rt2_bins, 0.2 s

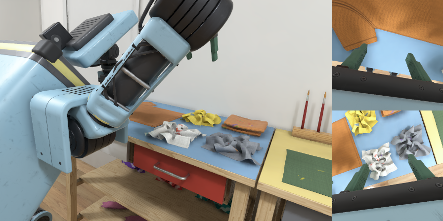R 468 -367 1090, 46 -8 -89, -17 -99 0, 85. L 487 43 878, 15 0 -99, -1 -100 0, 85. Base. Camera -176 -615 1058, 85 47 -23, 50 -86 9

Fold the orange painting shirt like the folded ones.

0 133 150 105 127 127 132 74 124 139 123 128 119 128 74 128 128 128
